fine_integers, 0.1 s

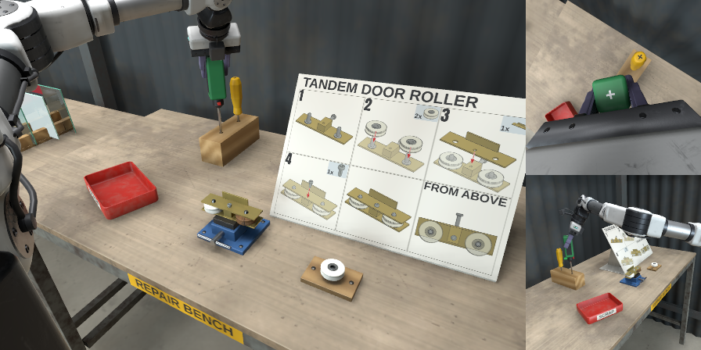R 928 -63 1084, 48 20 -86, 37 -93 -1, 42. Base. Camera 43 -295 1338, 84 12 -53, 11 -99 -4
92754,-6295,108427,-28736,-5521,-7985,4187,0,0,0

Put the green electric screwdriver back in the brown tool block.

92654,-6269,105848,-28732,-5504,-7979,3198,-22,-3,1
